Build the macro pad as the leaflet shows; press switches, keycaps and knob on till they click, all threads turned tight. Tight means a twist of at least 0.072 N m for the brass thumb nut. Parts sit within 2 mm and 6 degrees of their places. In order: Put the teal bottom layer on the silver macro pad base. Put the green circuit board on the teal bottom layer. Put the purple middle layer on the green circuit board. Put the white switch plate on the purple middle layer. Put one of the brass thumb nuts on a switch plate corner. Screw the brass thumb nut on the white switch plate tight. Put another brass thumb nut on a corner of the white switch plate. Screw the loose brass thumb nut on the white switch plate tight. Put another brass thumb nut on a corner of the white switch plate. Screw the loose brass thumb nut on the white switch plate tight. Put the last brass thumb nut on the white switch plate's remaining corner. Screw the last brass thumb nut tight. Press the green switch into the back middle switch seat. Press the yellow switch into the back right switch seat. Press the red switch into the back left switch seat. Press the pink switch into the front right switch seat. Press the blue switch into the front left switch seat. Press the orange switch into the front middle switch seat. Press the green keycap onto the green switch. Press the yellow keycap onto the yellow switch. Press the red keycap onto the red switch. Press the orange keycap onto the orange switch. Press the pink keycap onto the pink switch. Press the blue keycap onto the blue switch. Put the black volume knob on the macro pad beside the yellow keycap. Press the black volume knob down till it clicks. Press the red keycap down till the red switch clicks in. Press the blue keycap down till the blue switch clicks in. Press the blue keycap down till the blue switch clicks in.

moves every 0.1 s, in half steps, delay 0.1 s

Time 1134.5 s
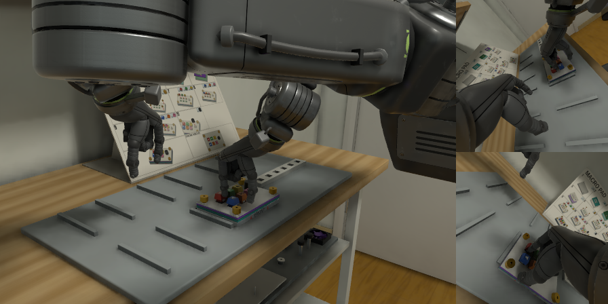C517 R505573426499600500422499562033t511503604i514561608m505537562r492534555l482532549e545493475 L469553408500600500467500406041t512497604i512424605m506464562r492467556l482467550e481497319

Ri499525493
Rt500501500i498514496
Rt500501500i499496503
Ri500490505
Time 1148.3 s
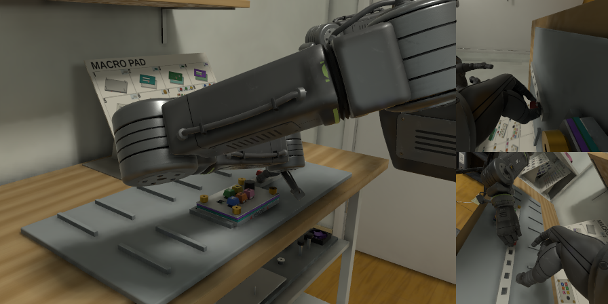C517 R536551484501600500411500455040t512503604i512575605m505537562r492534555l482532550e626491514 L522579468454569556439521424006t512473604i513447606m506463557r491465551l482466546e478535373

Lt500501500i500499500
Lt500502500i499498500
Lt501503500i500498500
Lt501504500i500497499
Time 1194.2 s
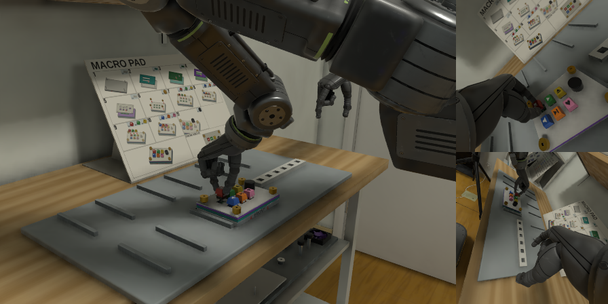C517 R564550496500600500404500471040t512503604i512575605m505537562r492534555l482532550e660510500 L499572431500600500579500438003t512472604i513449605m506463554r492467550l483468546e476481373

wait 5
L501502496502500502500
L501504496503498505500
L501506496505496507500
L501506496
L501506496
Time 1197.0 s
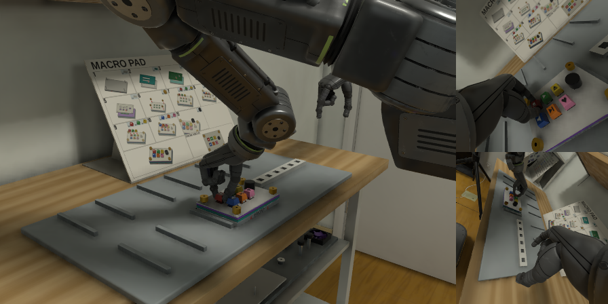C517 R565550496500600500404500471040t512503604i512575605m505537562r492534555l482532550e660510500 L499576431496600502579505439003t512471604i513448605m506463554r492467550l483468546e475486376

hold
L498516498
L498512498e502504509
L498508498
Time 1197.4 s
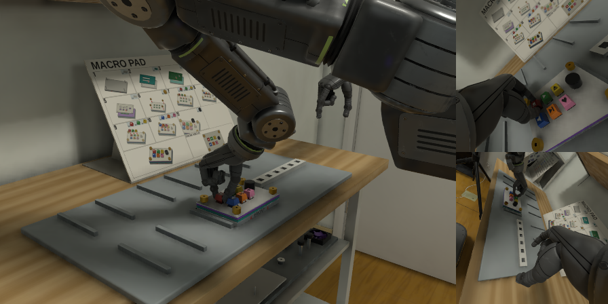C517 R565550496500600500404500471040t512503604i512575605m505537562r492534555l482532550e660510500 L499576431496600502580504440003t512471603i514448606m506463554r492467550l483468546e475486376

L499502496
L501498496
hold
hold
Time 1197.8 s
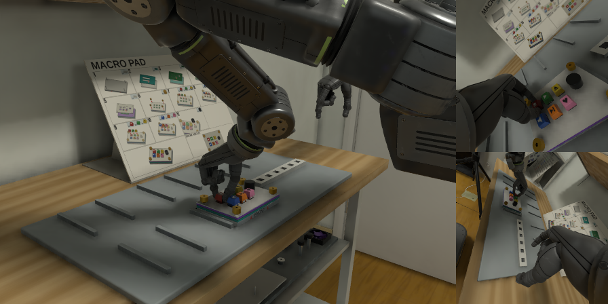C517 R564550497500600500404500471040t512503604i512575605m505537562r492534555l482532550e660510500 L498575431496600502580504440004t512472604i514449606m506463554r492467550l483468546e476485376

hold
hold
Lt500493498
Lt500494498
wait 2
Lt499502500i499498500
Lt499503500
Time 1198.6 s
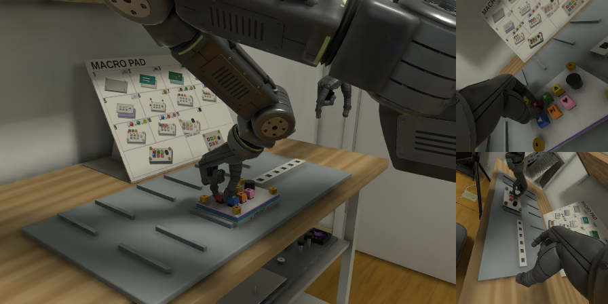C517 R564550497500600500404500471040t512503604i512575605m505537562r492534555l482532550e660510500 L499575431496600502580504440004t512472604i514449606m506463554r492467550l483468546e476485376

Lt499503500i499498500
Lt499504500i499498500l500501500
Lt499504501i500498500
Lt499505501i500497500
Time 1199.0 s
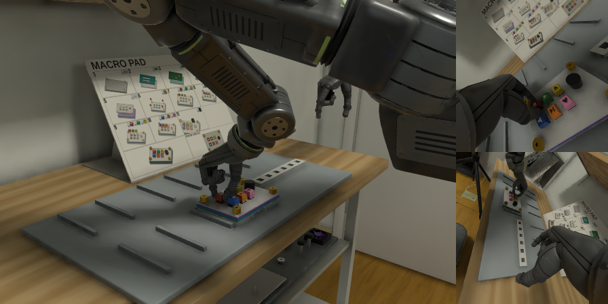C517 R564550497500600500404500471040t512503604i512575605m505537562r492534555l482532550e660510500 L499575431496600502580504440006t512473603i513446606m506463554r492467550l483468546e476485376

Lt499505502i500497500
Li500497500
hold
Lt500504501l500499500
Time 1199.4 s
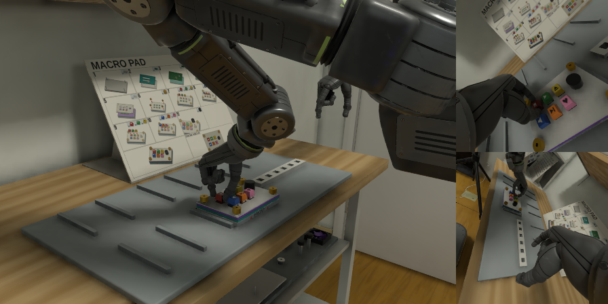C517 R564550497500600500404500471040t512503604i512575605m505537562r492534555l482532550e660510500 L499575431496600502580504440008t512473604i513442606m506463554r492467550l482469546e476485376

hold
Lt500504500
hold
Lt500505500
Li502497500
Lt500504500i501494501
Lt500503500i501494501
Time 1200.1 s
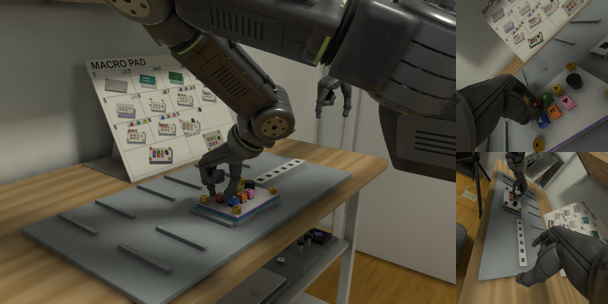C517 R564550497500600500404500471040t512503604i512575605m505537562r492534555l482532550e660510500 L498575431496600502580504440009t512473603i513441606m506463554r492466550l482468546e476485376

Lt500502500i502494501
Lt500501500i502494500
Li502494500
Lt501500501i502494500
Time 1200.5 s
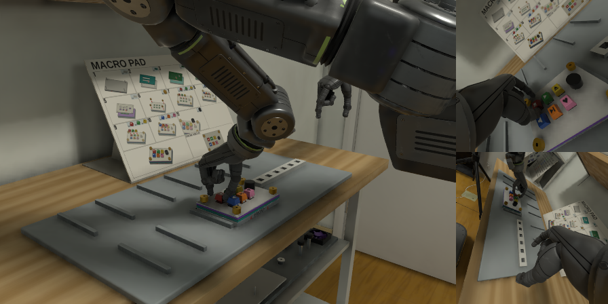C517 R564550497500600500404500471040t512503604i512575605m505537562r492534555l482532550e660510500 L499575431496600502580504440012t512473603i515434607m506463554r492466550l482468546e476485376

Li501494500
Li501494500
Li500494499
Li500495499
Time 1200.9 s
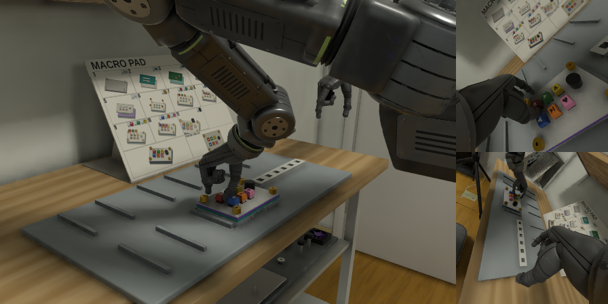C517 R564550496500600500404500471040t512503604i512575605m505537562r492534555l482532550e660510500 L499575431496600502580504440015t512472603i517426607m506463554r492466550l482468546e476485376

Li500496499
Li500498500
hold
hold
L500502498498500498500i500499500
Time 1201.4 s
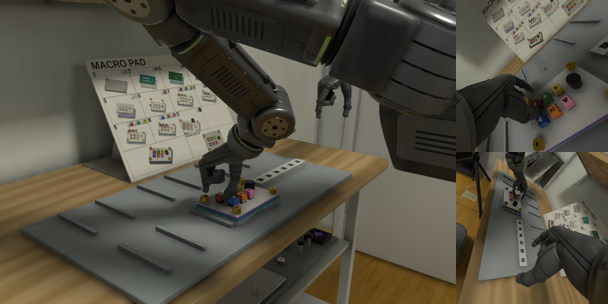C517 R564550496500600500404500471040t512503604i512575605m505537562r492534555l482532550e660510500 L499575431496600502580504439018t512472604i517420606m506463554r492466550l482468546e476485376

L498502500497500495500i500498500
L498502500495500493500
L498502500493500493500i500498500
L500502500494500491500i500497499
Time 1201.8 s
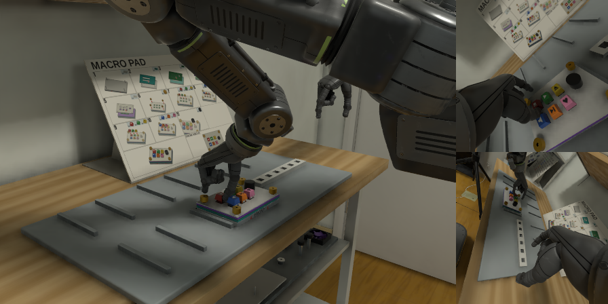C517 R564550496500600500404500471040t512503604i512575605m505537562r492534555l482532550e660510500 L498575431499600500580500439019t512472604i517418606m506463554r492466550l482468546e476484375

L500502500494500491500i500496499e494504489
L498502500494500491500i500496499
L498504498494500491500t500499500i500499500e493514484
L498504498493500493500i500499500e492516486
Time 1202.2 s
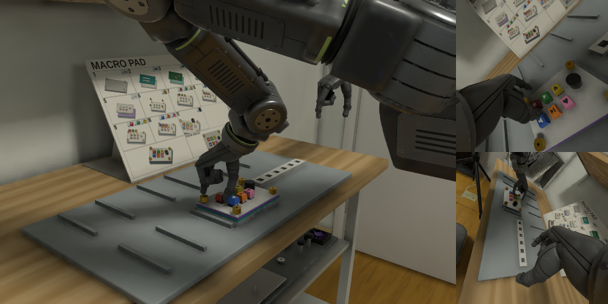C517 R564550496500600500404500471040t512503604i512575605m505537562r492534555l482532550e660510500 L498576431505600495579493440022t512473604i517414605m506463554r492466550l482468546e475484374

L500502498495500493500t500499500
Le494514489
hold
hold
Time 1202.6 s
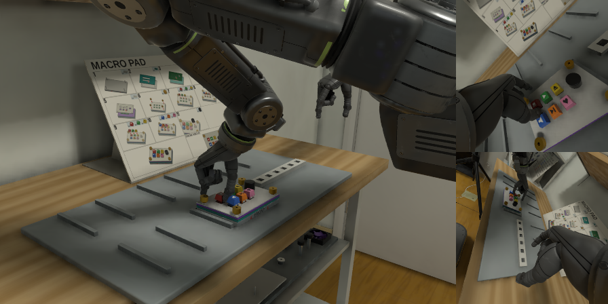C517 R564550496500600500404500471040t512503604i512575605m505537562r492534555l482532550e660510500 L499576431509599493579489440022t512472604i517414605m506463554r492466550l482468546e474486372

hold
hold
L498502498
L497502495
L497502493
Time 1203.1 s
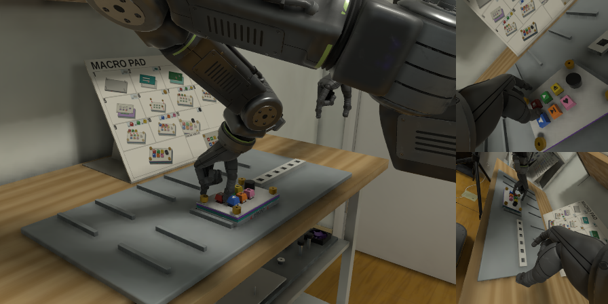C517 R564550496500600500404500471040t512503604i512575605m505537562r492534555l482532550e660510500 L498576431509599493579489440022t512473604i517414605m506463554r492466550l482468546e474487371

L495502493
L496502491
L494502491e494512487
L494502489e493518482
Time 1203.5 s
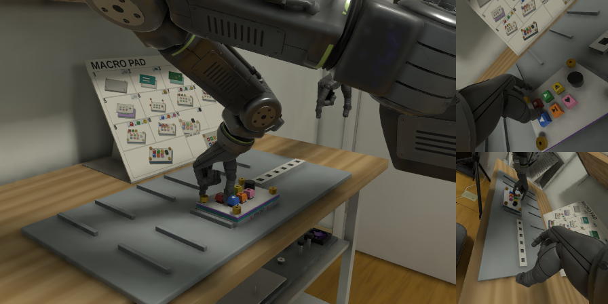C517 R565550497500600500404500471040t512503604i512575605m505537562r492534555l482532550e660510500 L498576430509599493579489440022t514473604i517414605m506463554r492466550l482468546e474487370

L492502488e492522478
L492500488e495516483
L494500489t498500500
L496500491
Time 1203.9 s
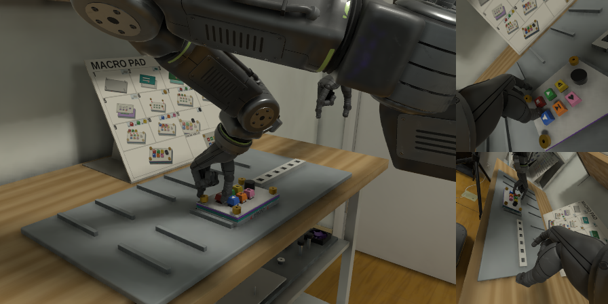C517 R564550496500600500404500471040t512503604i512575605m505537562r492534555l482532550e660510500 L497576429509599493579488440022t514473604i517414605m506463554r492466550l482468546e473489367

L497498493
hold
L499498496
hold
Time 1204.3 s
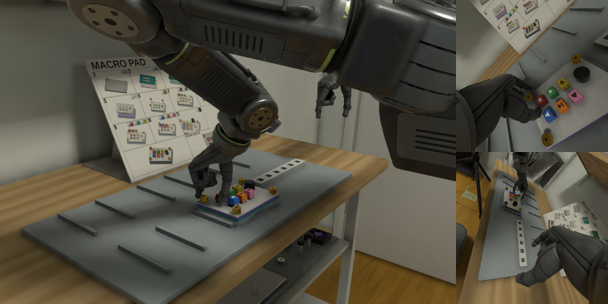C517 R564550496500600500404500471040t512503604i512575605m505537562r492534555l482532550e660510500 L496576428509599493579489440022t513473604i517414605m506463554r492466550l482468546e472490365

hold
hold
L500486498
L502472498
L517452495503502505500
